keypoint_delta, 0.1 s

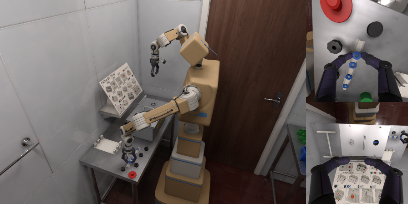R 17 671 1398, 0 100 0, -39 0 -92, 33, tips 0 -25 130, 0 24 130. L -169 1149 954, 0 100 0, -100 0 4, 19, tips 0 17 146, 0 -18 147. Base. Camera 1173, 0 55 84, 100 0 0

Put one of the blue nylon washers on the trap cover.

R500500500498500496502500504i500500500 L499471501516500499486500500t500496499i500505498 B500500500
